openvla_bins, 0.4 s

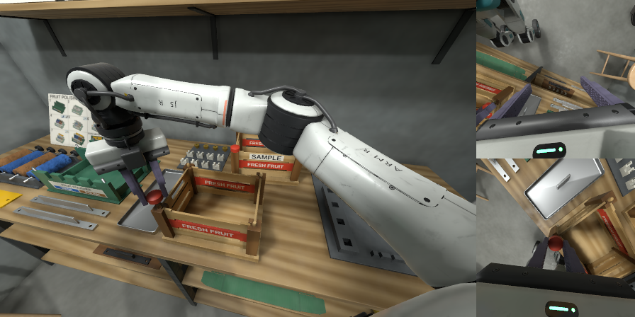R -214 94 405, 0 80 60, 84 -32 43, 37. L -463 135 198, 0 80 60, -94 20 -27, 128. Base. Camera 524, 0 -80 -60

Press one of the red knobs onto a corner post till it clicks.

127 130 129 128 128 128 51 128 128 128 128 128 128 255 128 128 128
